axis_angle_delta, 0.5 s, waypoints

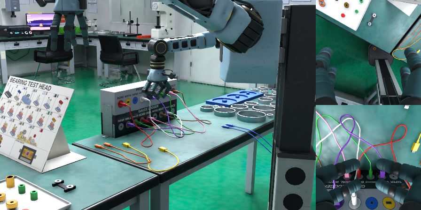R 398 -339 163, 0 0 -100, 48 88 0, 21, tips 19 -19 109, 19 18 109, -19 19 109, -19 -18 109. L 522 227 442, 0 0 -100, 0 -100 0, 112, tips 19 66 131, 19 -66 131, -19 -66 131, -19 66 131. Base. Camera 69 1251 538, 20 -95 -24, -98 -20 0

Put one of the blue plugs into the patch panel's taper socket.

right position: -17.9 -10.7 -6.3; rotation: 0.20 0.60 -0.78 0.6; gripper: 2.1; thumb: 0.0 -0.1 0.0; index: 0.0 0.0 0.0; middle: 0.0 0.0 0.0; ring: 0.0 0.0 0.0
left position: 0.0 0.0 0.0; rotation: 0.47 -0.88 0.00 0.1
base: 0.0 0.0 0.0
